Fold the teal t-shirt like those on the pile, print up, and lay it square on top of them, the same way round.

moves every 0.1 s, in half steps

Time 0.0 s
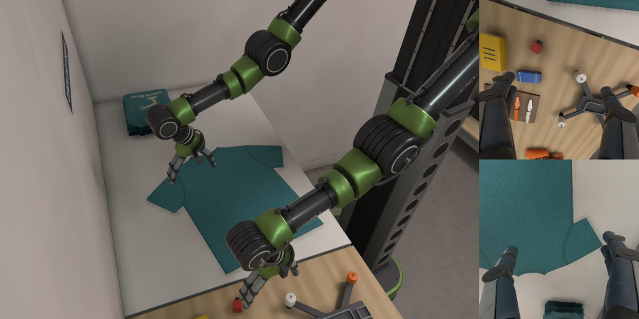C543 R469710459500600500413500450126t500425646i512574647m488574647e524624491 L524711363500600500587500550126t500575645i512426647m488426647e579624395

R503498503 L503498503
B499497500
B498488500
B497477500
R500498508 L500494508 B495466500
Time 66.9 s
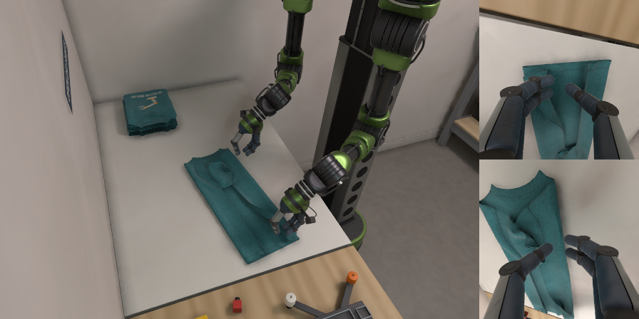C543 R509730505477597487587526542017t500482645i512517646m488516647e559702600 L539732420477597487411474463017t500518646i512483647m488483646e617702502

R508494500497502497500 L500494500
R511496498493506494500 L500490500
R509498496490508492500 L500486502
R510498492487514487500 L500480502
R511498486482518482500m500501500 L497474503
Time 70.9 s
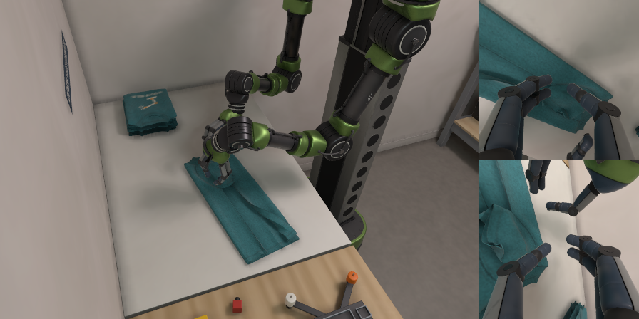C543 R481713492441553439442420487023t500479646i512519647m488520647e554702587 L484722465490600499416492554023t500521646i512481647m488481647e581697483

R484522535492550461500i500501500 L462502549499524494500t500501500i500499500m500499500
R488524536492550461500 L462502549499526496500
R490524537494550462500 L464502549499526496500
R494526536495550460500 L464502549499526496500
R498526536497550460500t500499500m500501500 L466504550499526496500
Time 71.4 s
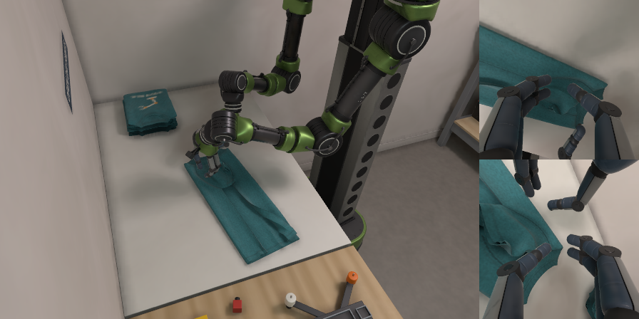C543 R479718499439565455424436512024t500479646i512520647m488520647e553702586 L477723474494600500425496567024t500521646i512480647m488480647e572693484

R502526537497550460500 L466504550499526496500
R506526536499548459500 L466504550499524496500
R510526537499548459500 L468504550499524496500
R514526536499548459500i500501500 L468504550501524496500i500499500m500499500
R517524535501548459500 L471506549501526496500
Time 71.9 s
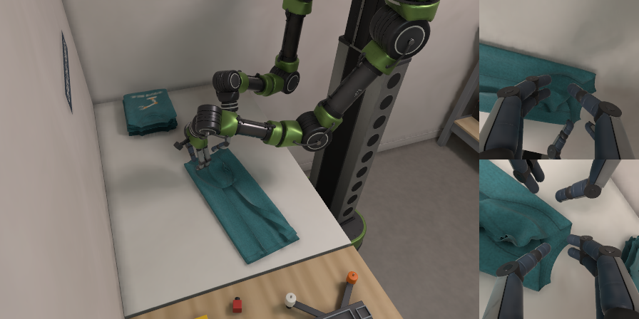C543 R479724506447581474418459540025t500478646i512520647m488521647e552702585 L470724484498600499438499578024t500521646i512480647m488480647e564689486

R521522533501546457500 L471506547501524496500
R524520532503544458500 L474508543499520496500
R526520532503544458500 L476508542
R528518529505544458500 L481512539500508500500
R529514527505542460500 L484516535500504500500
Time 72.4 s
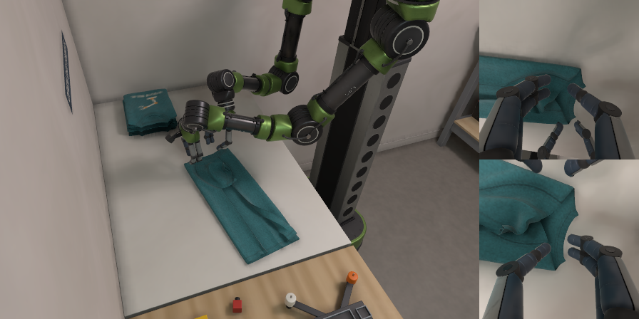C543 R484729514467594489426482565026t500478646i512521647m488521647e551702585 L464726493500600499449501586025t500521646i512479647m488479647e557685488

R530510523504538462500 L485518529
R528508521505534466500 L488518524
R525506518505530470500 L491518523
R523504515506524475500 L492518519
R520502513505520479500 L493514515
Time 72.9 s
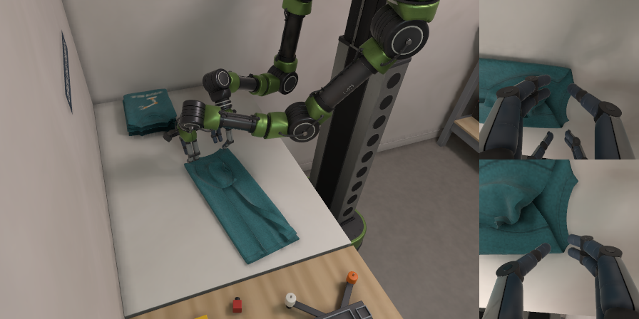C543 R490731518491600498443496582026t500478646i512521647m488521647e550702585 L461730499501600499450501587025t500521646i512479647m488479647e555684490

R516500510504516482500 L495510511
R513498507503512488500 L498506508
R509498504502508492500 L499504506
hold
hold
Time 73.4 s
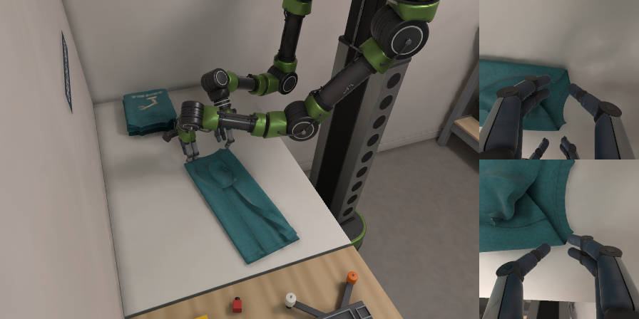C543 R492731520499600500450499587026t500478646i512521647m488521647e549702584 L460732500501600499450501587025t500521646i512479647m488479647e554683491

hold
hold
hold
R502500498
R503500497 L502498498
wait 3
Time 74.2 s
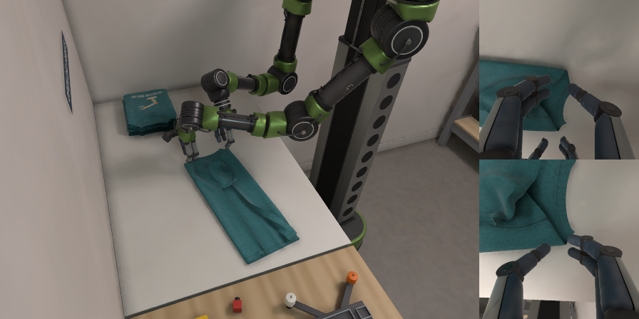C543 R492731519500600501450499587026t500478646i512521647m488521647e549702584 L460732500500600500450501587025t500521646i512479647m488479647e554683491

hold
R504504499 L504504499
R504512499 L504512499
R507522497498500500500 L506522499
R509528498 L506528499
R509534496 L507532497
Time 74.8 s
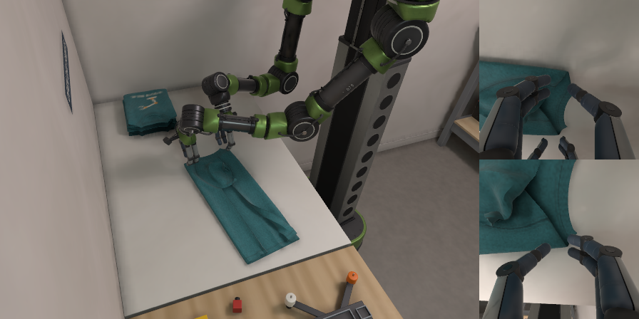C543 R493735519500600500450500587026t500478646i512521647m488521647e550702585 L460735500500600499450501587025t500521646i512479647m488479647e555684491

R509534496 L507534497
R509530496 L507530497502500502500
R507524497 L504524499
R504516499 L504514499
hold
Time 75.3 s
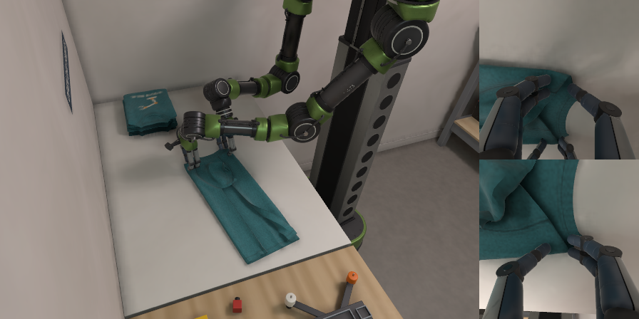C543 R494740518500600500450500587026t500478646i512521647m488521647e552702586 L461740500500600500450500587025t500521646i512479647m488479647e556684490

hold
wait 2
L502500500
R502502500 L502502500
R502504500 L502504500
R502506500 L502506500
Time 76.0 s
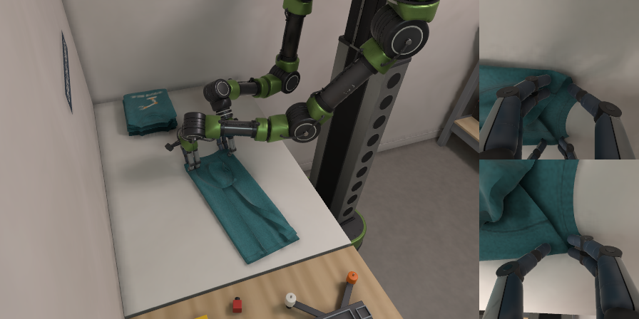C543 R494741518500600500450500587026t500478646i512521647m488521647e552702586 L461741500500600500450500587025t500521646i512479647m488479647e556685490

R502506498 L502506500
R502506498 L502506500
R502506498 L502506500
R502506500t500499500
L502504500
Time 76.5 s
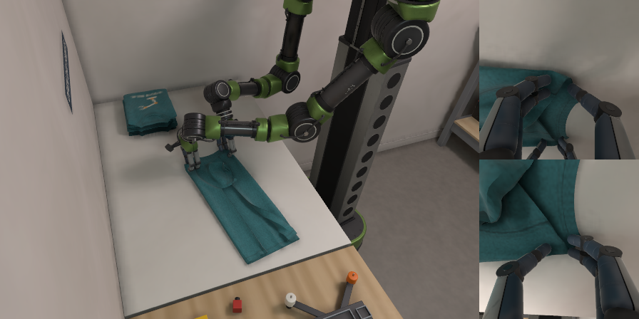C543 R494742518500600499450500587025t500479645i512521647m488521647e552702586 L461742500499600500450500587025t500521646i512479646m488479646e556684490

hold
Rt500498501
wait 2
Rt500501500i500498499m500498499 L502504498t500497499i500501500m500501500
R502502498t500506498i500494498m500494498 Lt500494498i500503499m500504499
R505504497t500511496i500490497m500490497 L505504495t500489496i500507498m500508498
R505502495t500517494i500487496m500487496 L505504495t500485494i500512497m500512496
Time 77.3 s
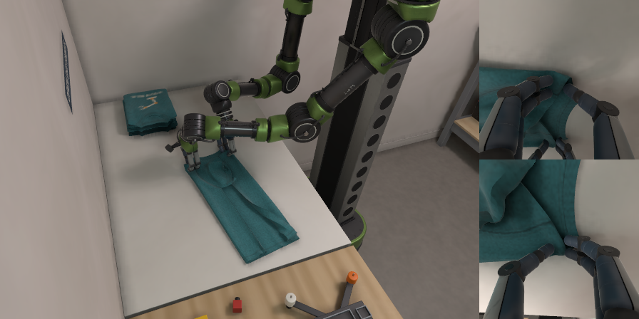C543 R494742518500600499450501587015t500484643i512516645m488515645e552702586 L461742499500600500450500587016t500515644i512482645m488483646e556684490

R505502495t500514494i500489496m500488496 L505502495t500485494i500512497m500512496
R506502493t500510496i500491497m500490497 L505502495t500489495i500510497m500510497
R506502493t500507498i500493499m500492498 L505502495t500493498i500507498m500507498
R506502493 L506502493m500506499
R505502495t500507497i500494498m500492497 L506502493t500494498i500506498m500507498
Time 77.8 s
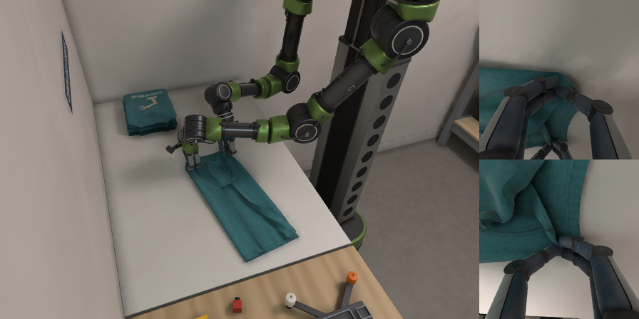C543 R495743517500600500450500587000t500494641i512507644m488508644e552702586 L462743498499600500450500587000t500504640i512492643m488492644e557685490

R505504495t500508497i500493498m500491497 L508504493t500493498i500507498
R506504493 L508504493t500492497m500508497
R506504493 L508506493i500508498
R506504493t500509496i500492497m500490496 L506506491i500508497m500509497
R506504493 L506506491t500491496
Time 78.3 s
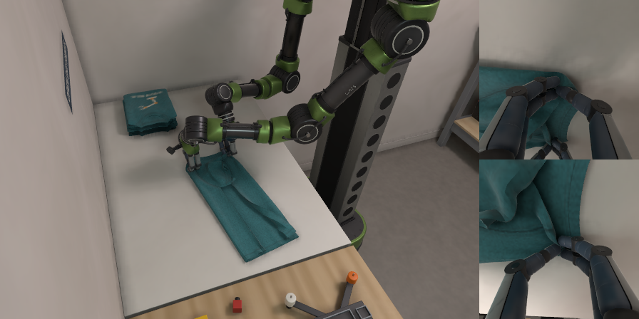C543 R496743516500600500450500587000t500494641i512507644m488508644e552702586 L462743497499600500450499587000t500504641i512493644m488492644e557685489

Li500508497
L507506495
hold
R502506498
L504506499i500508497
R502504498 Lm500509497
hold
Lm500509496
hold
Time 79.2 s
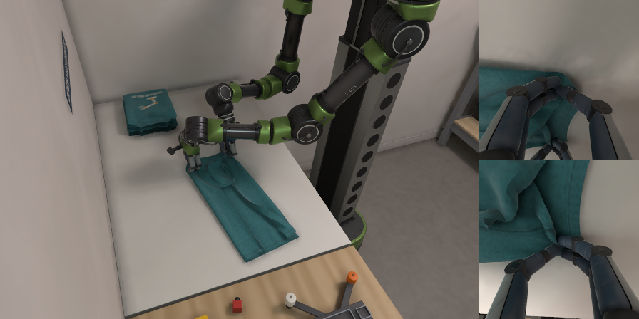C543 R496743515500600500450500587000t500494641i512507644m488508644e552702586 L462742497499600500450499587000t500504641i512493644m488493644e558685489

hold
R502500500 L504504499m500509496
R502496500 L504498499
R504486499 L505488497
R505474497 L505478495
R505462495m500490496 L508464494503500503500t500490495i500509496
R506454493t500510496 L508456492509498504500
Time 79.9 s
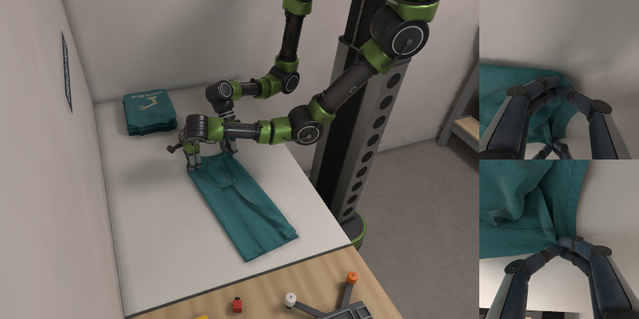C543 R496740515500600500450500587000t500494641i512507644m488508645e551702585 L463740496499600501450499587000t500504641i512493644m488493644e558686489

R508452492i500491497 L508452490513500507500
R508450490m500490496 L509450488515500507500
R509450488500500498500t500510495i500490496m500489495 L512450484515500507500
R510450484t500511495 L512450482515500507500
R512452482 L515452479515500507500
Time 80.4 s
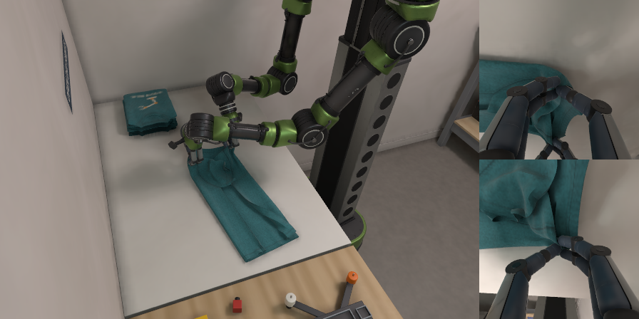C543 R497730512500600500450501587000t500494642i512507645m488508645e549702583 L464730494494599510450489586000t500504641i512493644m488493644e561688486

R513454478 L515454477514500509500
R515454477m500488495 L516456475516500510500
R516456475 L516458475516500510500
R516458475 L517460471517500508500
R516460473 L519462471515500507500
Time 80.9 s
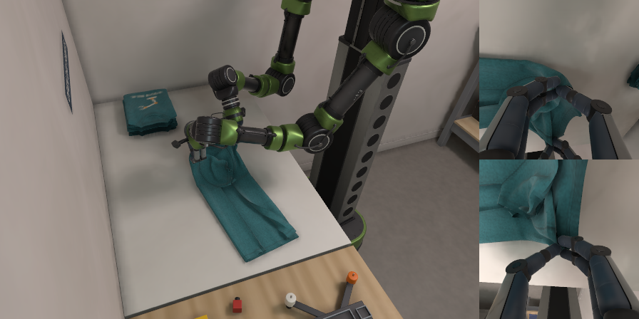C543 R500720507501600500450500587000t500494642i512507645m488507645e546701579 L467721488488597522452475584000t500504641i512493644m488493644e565689483

R519462469 L520462467515500507500
R522466468 L522466468515500507500
R519468469 L520468467513500507500
R519474471 L519474471511500507500
R513480478 L515480479509500506500
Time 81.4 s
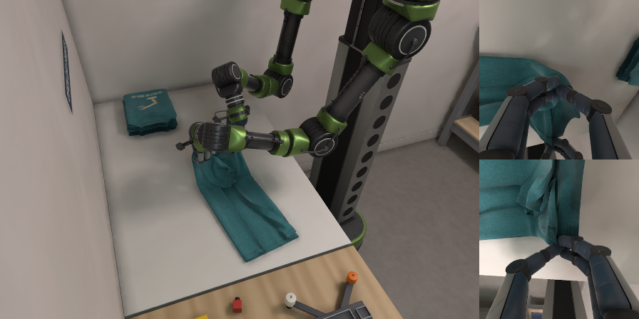C543 R504714501501600500450500587000t500494642i512507645m488507645e544700575 L471714482483594530453465581000t500504641i512493644m488493644e567690479

R511486486 L512488484
R506492493
L505496497502500500500
hold
L502498500
hold
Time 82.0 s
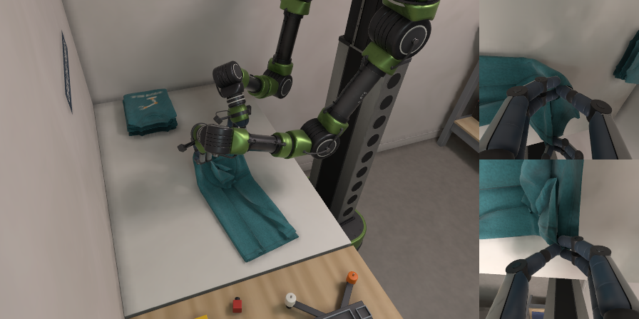C543 R504713500501600500450501587000t500494642i512507645m488507645e543700573 L472713481482593532453463580000t500504641i512493644m488493644e568691478

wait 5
R502498500 L502498500
R505496497 L502494498502500500500
R505490495498500500500 L505490495503500503500
R508484490496500499500 L509484488505500503500
R511478486493500496500 L512478482509500506500
R515472481493500496500 L515472481511500507500
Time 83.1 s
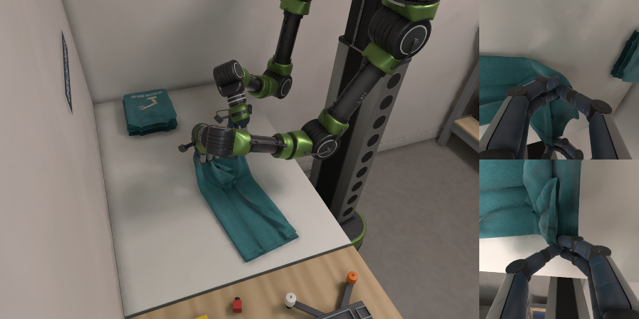C543 R505712498501600499450502587000t500494642i512507645m488507645e542700572 L472712479481592534454461579000t500504641i512493644m488493644e569691477

R515470481491500496500 L515470479511500507500
R513470478491500496500 L515468479511500507500
R513472480491500496500 L513470478511500507500
R512476484 L512474482509500506500
R508482490495500497500 L509480488507500504500
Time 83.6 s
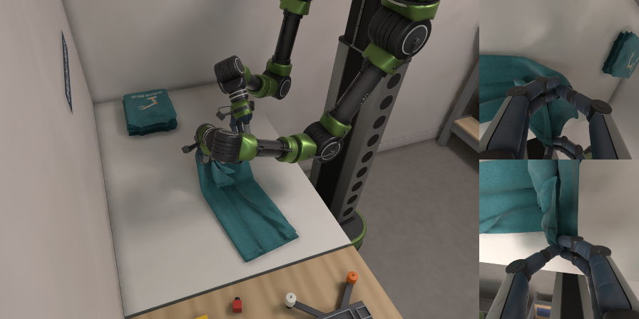C543 R508706494504600493450508586000t500494642i512507645m488507645e541699570 L475706475476588541456453576000t500504641i512493644m488492644e570691474

R506488493 L506488493
hold
hold
L502498500
R502498502
hold
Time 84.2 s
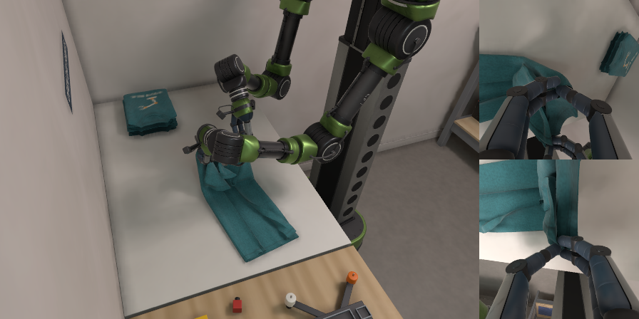C543 R508704493505599491450510586000t500494642i512507645m488507645e541699570 L475704474475587543456450575000t500504641i512493644m488492644e571691473

hold
hold
L502498502
R502498502 L501498504
hold
hold
R502500502
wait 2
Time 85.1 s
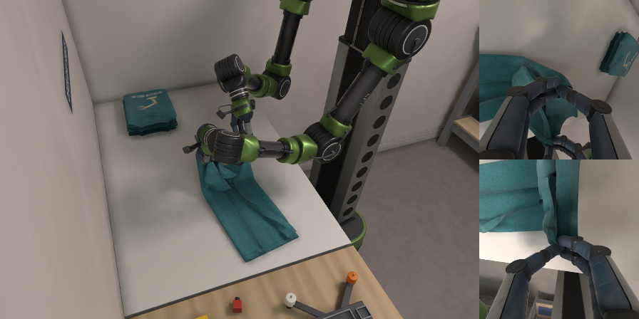C543 R508704493505599491450510586000t500494642i512507645m488507645e541699570 L475704474475587543456450575000t500504641i512493644m488492644e571691474

B500503500
B500513500
B500526500
B500538499
L508498490502500502500 B500548500
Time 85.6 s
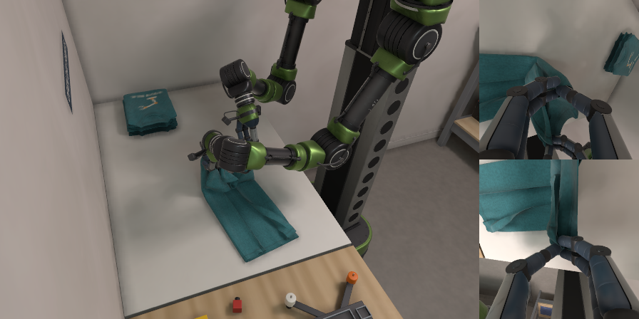C543 R514704483505599491451511586000t500494642i512507645m488507645e546699561 L481704463476587543456451575000t500504641i512493644m488493644e576691465

B500556500
B500559499
B500558499
B500555500
B500548500
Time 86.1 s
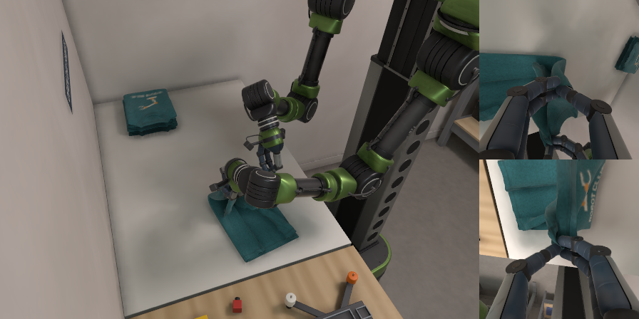C543 R529704457505599491451510586000t500494642i512507645m488507645e562699534 L496704438475587543457450575000t500504641i512493644m488492644e591691438

B500539500
B500527500
B500514500
hold
hold
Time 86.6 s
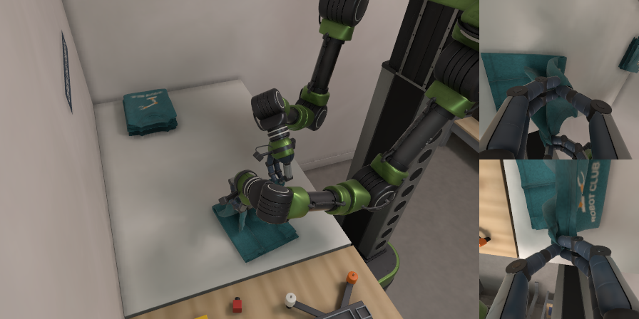C543 R535704446505599491451510586000t500494642i512507645m488507645e568699523 L502704427475587543457450575000t500504641i512493644m488492644e598691427

hold
hold
hold
hold
hold
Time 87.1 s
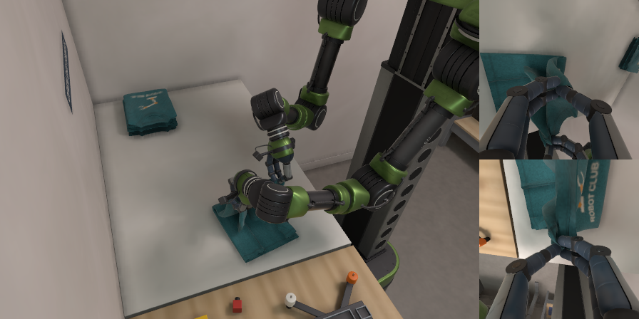C543 R535704446505599491451510586000t500494642i512507645m488507645e568699523 L502704427475587543457450575000t500504641i512493644m488492644e598691427

hold
hold
hold
hold
hold
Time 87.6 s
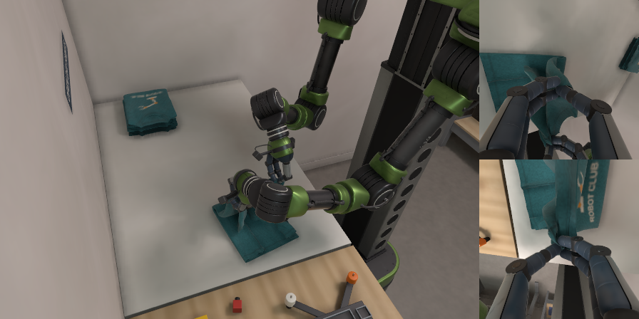C543 R535704446505599491451510586000t500494642i512507645m488507645e568699523 L502704427475587543457450575000t500504641i512493644m488492644e598691427

hold
hold
R499500506 L499498504
R495500511 L498500510
R491500521502500500500 L493500515
R486500528 L491500523
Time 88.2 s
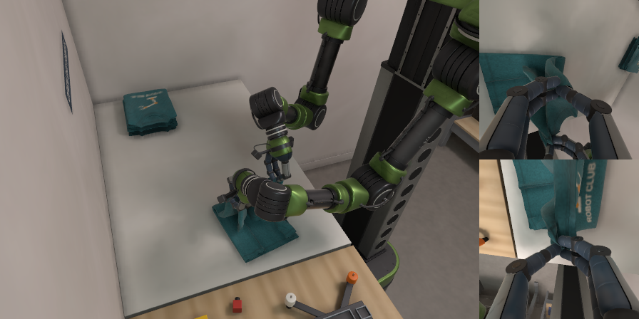C543 R534705448505599491451510586000t500494642i512507645m488507645e568699524 L501704429475587543457450575000t500504641i512493644m488492644e597691427

R482500533502500502500 L488500526
R482500537503500503500 L486500528
R481500539 L486502528
R482500537 L486502528
R483500529 L489502522
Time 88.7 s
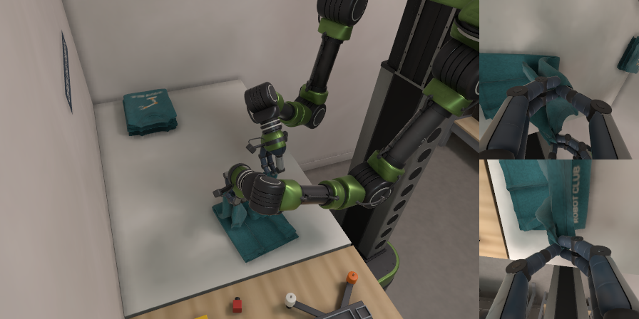C543 R530705455504600493450508586000t500494642i512507645m488507645e568700526 L498705434475587543457450575000t500504641i512493644m488492644e596690429

R489500522502500500500 L492500517
R493500513 L495498511
hold
hold
hold
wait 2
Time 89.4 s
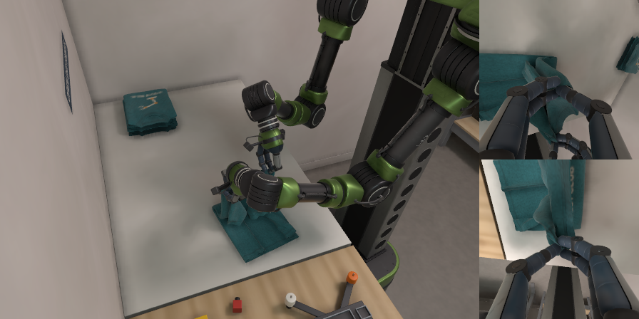C543 R529705457504600494451507587000t500494642i512507645m488507645e568700527 L497705435475587543457450575000t500504641i512493644m488492644e596690430

R501494506498500500500 L501494504
R498488510494500499500 L498490510
R492478519489498495500 L491480521498500500500
R488472526486498491500 L485472531496500499500
R484470533482500490500 L481468539494500499500
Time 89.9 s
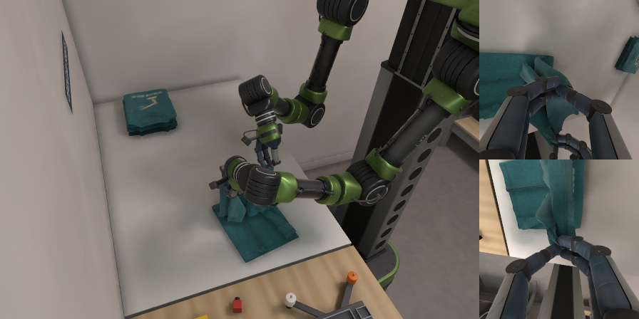C543 R527702460507599488450514586000t500494642i512507645m488507645e567700528 L496702439475587542456451576000t500504641i512493644m488492644e594690430

R482472537480500487500 L478470542493500496500
R479480538478500487500 L478476542493500496500
R479486538478500487500 L478484544493500496500
R479492540482500490500 L476488546493500496500
R479496540483500492500 L476490546493500496500
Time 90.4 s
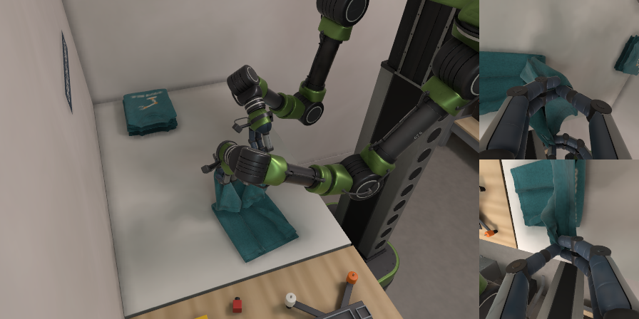C543 R523698467515595474452530583000t500494642i512507645m488507645e567700532 L491698447478590538455456578000t500504641i512493644m488492644e589688433

R478496542 L475492548
R478498542495500497500 L475494548494500499500
R482498535 L479496540496500499500
R488498526 L485498530
R495498515
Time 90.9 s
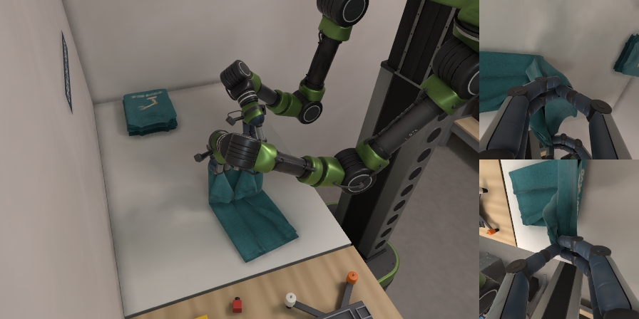C543 R519698474517594470453534581000t500494642i512507645m488507645e566701535 L486698455479591535455459579000t500504641i512493644m488492644e585685437

L498498508
hold
hold
hold
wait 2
R502498498 L502498498
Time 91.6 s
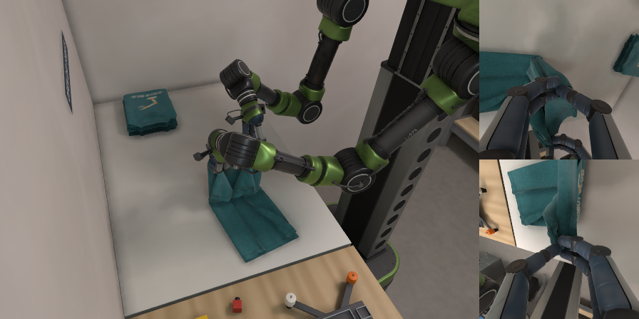C543 R519698475517594471453534581000t500494642i512507645m488507645e566701535 L486698456479591535455459579000t500504641i512493644m488492644e585685437

R503498497
hold
hold
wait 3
R499500506500502500500
R495502511500504498500 L502498502498500500500
